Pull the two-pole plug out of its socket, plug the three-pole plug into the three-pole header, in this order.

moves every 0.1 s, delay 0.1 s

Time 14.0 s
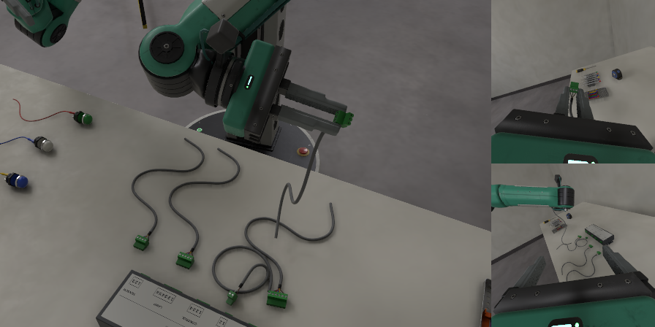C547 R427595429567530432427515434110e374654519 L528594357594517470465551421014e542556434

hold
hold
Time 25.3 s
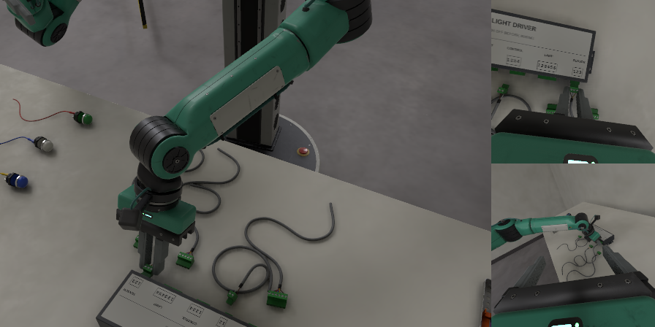C547 R427595430567530432427515434110e374654519 L461668351484593468410500545014e538596430

L497501492
L498500494
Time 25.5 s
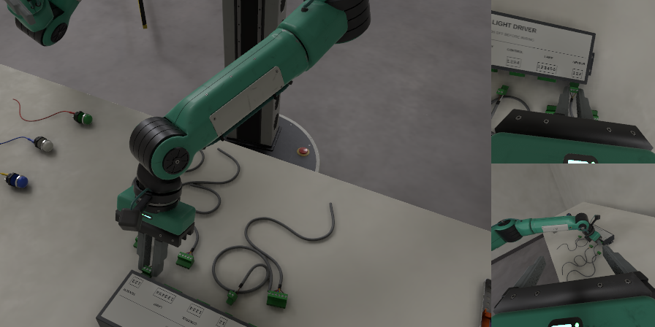C547 R427595430567530432427515434110e374654519 L461668350484593467410500544014e536597430

L498500495499500501500
L499499497500500500500
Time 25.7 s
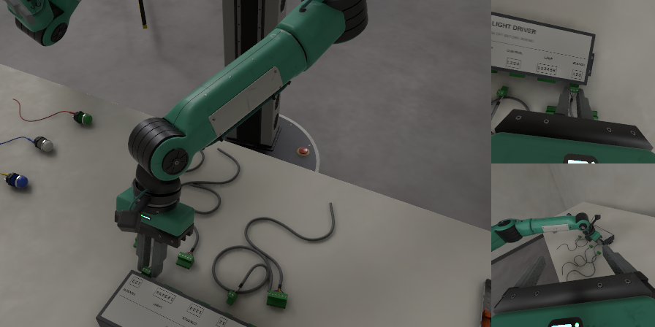C547 R428595430567530432427515434110e374654519 L461668350484593467410500545014e536597430

L500499499501500500500
L500498500
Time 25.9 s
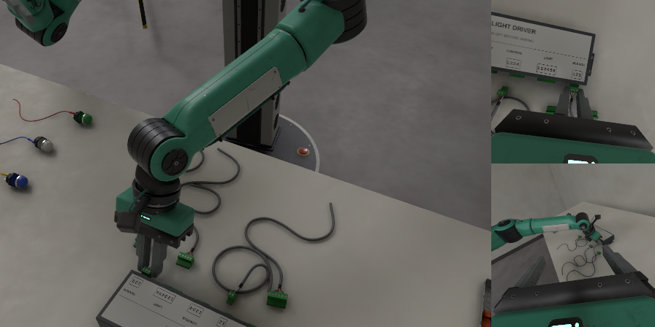C547 R427595429567530432427515434110e374654519 L461668350485594468411501545014e535597430

hold
hold
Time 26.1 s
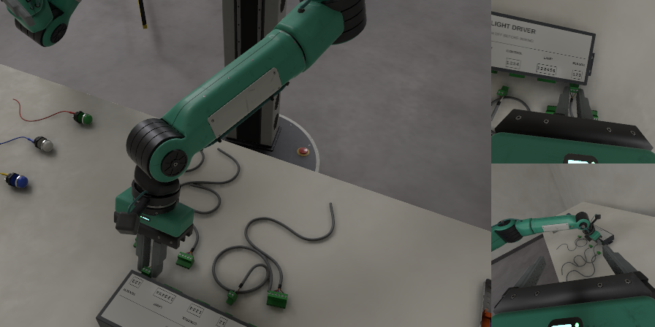C547 R427595429567530432427515434110e374654519 L461668350485594469411500545014e536597430

L501498501500500500500
L502498503
